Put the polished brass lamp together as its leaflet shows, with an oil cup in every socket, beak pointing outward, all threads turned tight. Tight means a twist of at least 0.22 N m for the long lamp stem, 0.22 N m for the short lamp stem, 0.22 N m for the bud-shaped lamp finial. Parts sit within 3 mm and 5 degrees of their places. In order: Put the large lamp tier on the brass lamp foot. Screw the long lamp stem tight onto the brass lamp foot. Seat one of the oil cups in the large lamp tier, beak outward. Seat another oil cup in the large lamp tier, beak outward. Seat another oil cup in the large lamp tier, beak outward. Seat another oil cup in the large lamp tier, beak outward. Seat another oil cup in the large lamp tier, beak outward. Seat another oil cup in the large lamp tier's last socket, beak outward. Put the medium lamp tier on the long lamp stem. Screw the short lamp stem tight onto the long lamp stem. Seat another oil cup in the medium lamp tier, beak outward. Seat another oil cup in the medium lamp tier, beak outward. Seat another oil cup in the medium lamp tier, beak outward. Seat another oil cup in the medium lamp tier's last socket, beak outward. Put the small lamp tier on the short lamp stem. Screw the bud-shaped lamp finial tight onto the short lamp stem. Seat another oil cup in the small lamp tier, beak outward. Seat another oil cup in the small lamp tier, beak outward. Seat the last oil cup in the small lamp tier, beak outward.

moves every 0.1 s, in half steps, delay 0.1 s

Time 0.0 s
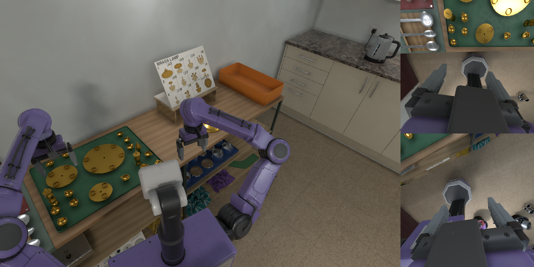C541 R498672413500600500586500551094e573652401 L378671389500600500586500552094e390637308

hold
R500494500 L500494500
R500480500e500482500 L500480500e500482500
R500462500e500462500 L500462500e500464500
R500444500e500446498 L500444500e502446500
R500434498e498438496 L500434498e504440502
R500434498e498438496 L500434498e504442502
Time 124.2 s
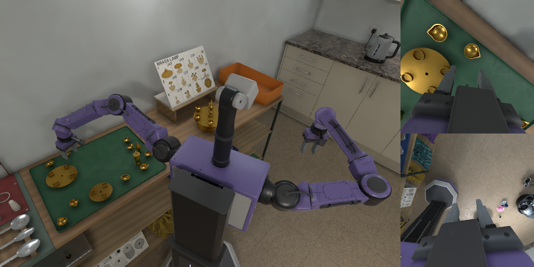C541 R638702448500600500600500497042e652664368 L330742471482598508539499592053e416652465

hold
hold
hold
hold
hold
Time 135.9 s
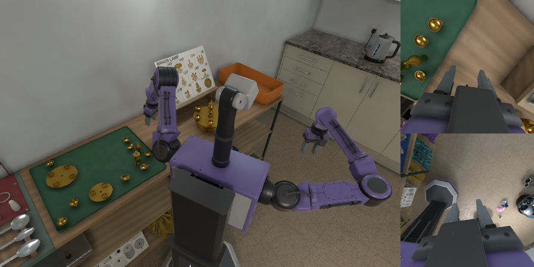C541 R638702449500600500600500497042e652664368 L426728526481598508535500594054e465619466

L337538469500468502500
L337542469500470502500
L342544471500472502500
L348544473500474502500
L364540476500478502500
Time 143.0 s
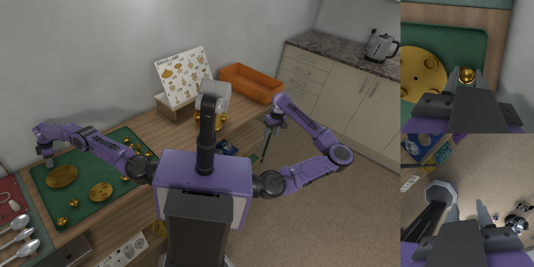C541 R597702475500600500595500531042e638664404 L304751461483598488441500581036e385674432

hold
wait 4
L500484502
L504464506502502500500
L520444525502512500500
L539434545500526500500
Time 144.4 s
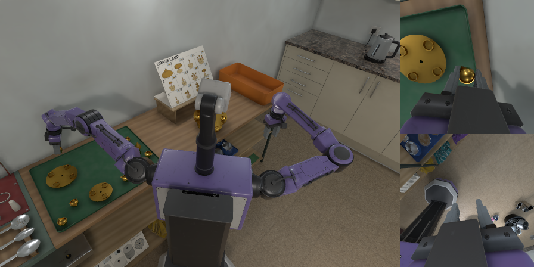C541 R597702475500600499595500531042e638664404 L319735478479598496476499597036e396648437

L626440603500602498500
L627446599500604498500e535434480
L629450591500606498500
L630454583500606500500
L630456577500608500500
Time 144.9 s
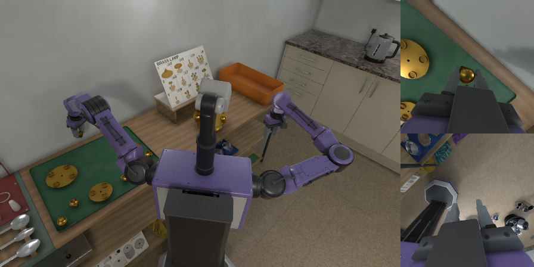C541 R597702475500600499595500531042e638663404 L343724498481598510546500589036e404635434

L631460571500608500500
L633464565500608498500
L634466557500606498500
L638468550500606498500
L641470544500606498500e489502485
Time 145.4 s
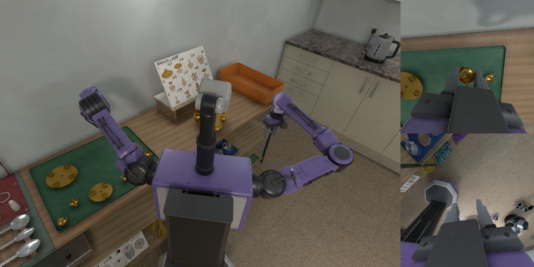C541 R597702475500600499595500531042e638663404 L370717512493598519594500534036e405630430

L645474538500606500500e487506493
L649476532500606500500
L654478527500606500500
L662480521500606498500
L669482514500606498500
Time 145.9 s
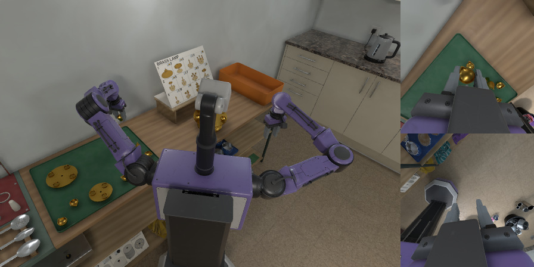C541 R597702475500600500595500531042e638663404 L396712519506598519595500469036e404631429

L673486506500602498500
L670490500500594498500
L656494495500580498500
L634496491500564498500
L600498491500540498500
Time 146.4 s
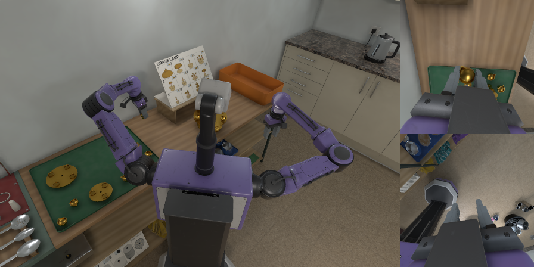C541 R597702475500600500595500531042e638663404 L433709520518598510549500413036e409632436

L572500493500522498500e517500513
L540500495e509500507
L520500497500502500500e502502504
hold
hold
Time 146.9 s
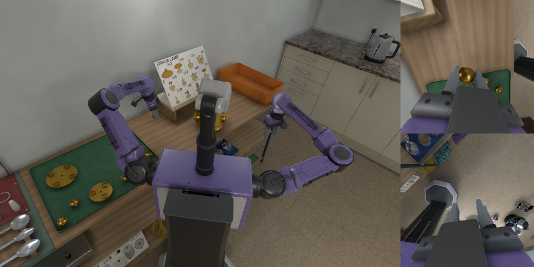C541 R597702475500600500595500531042e638664404 L444709519519598507537500407036e412631438

hold
hold
B497500495
B488500482
L500498500 B475501462
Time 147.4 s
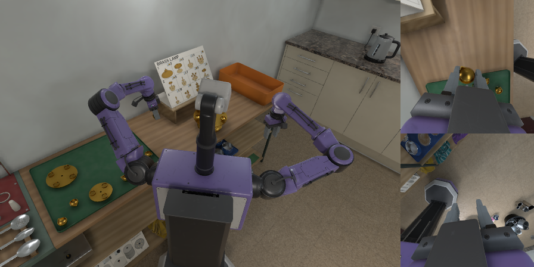C541 R598702474500600499595500531042e638664403 L445710519519598507537499407036e412631438

R503496492 L504494494 B463502443
R505496486 B457503432
L506492494 B457503432
B462503439
B471502455
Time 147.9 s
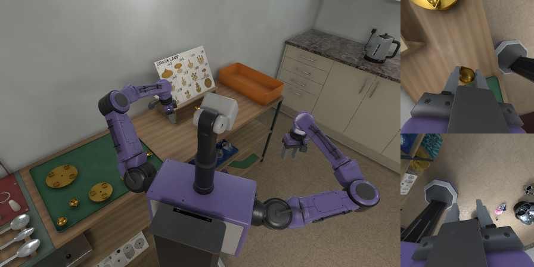C541 R612702435500600500599500512042e638664363 L471709509520598504518500402036e421631436

R497500508 L496506506 B484501476
L496504504 B500501489
R499502510 L496504504 B517501488
B533500477
R505506508 L505504508 B546500465
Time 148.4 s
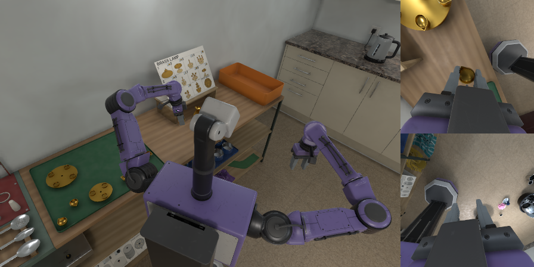C541 R619701425500600500600500502042e638663345 L486709511521598502509500400036e431631444

B555499457
B560499453
B561498450
L502498500 B558498453
B550499459
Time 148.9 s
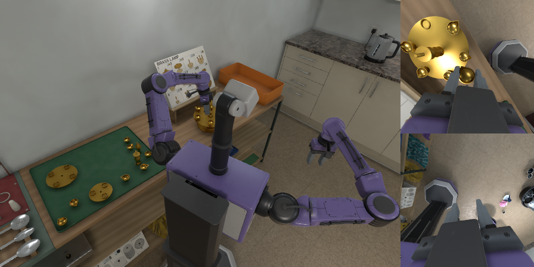C541 R644702432500600499599500486042e649664350 L527710539520598498492499400036e461631480

B538500470
L496496494 B523500481
R494494494 L491494493
R494494494 L489494493
hold
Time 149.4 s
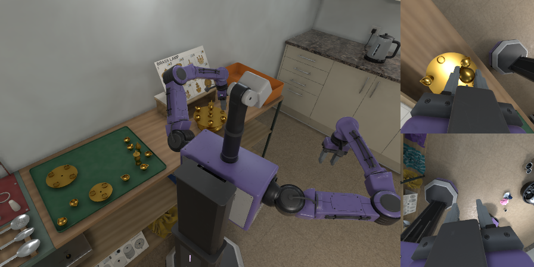C541 R654702432499600500598500480042e653664350 L543709547520598497486500401036e474631493

hold
hold
hold
hold
hold
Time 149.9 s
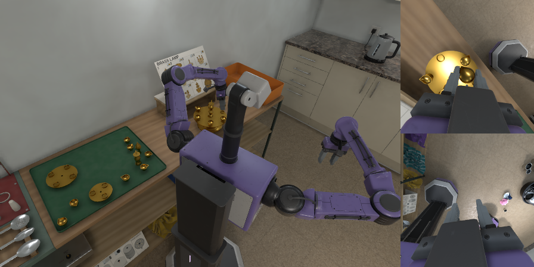C541 R653702433500600500598500480042e654663351 L542709547520598497486499401036e473631492

L501512518
L507528540
L511548571
L514562591
L515568599502500498500
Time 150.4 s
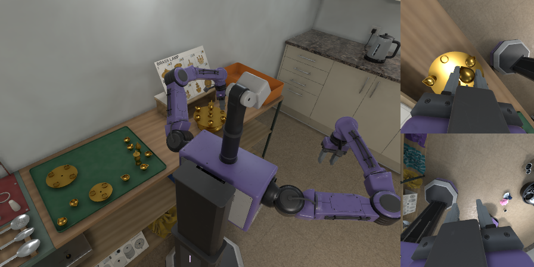C541 R653702433500600500598500480042e654663351 L543714554520598496486499401036e477635495

L515566595
L511554577
L508540560
L507524536502500500500
hold
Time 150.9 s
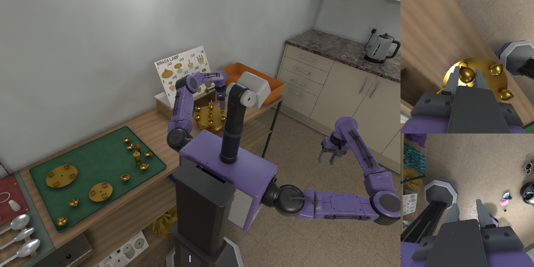C541 R653702433500600500598500480042e654664351 L546726571521598497486499401036e489650504

L500502506
hold
hold
L500512500
L502526500
L502536500
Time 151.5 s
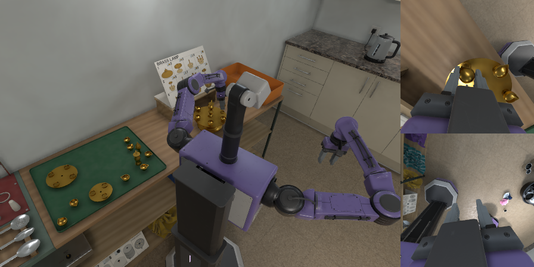C541 R653702433500600500598500480042e654663351 L546728571520598497486500401036e490652505

L502534502
L502528500
L500520500
hold
hold
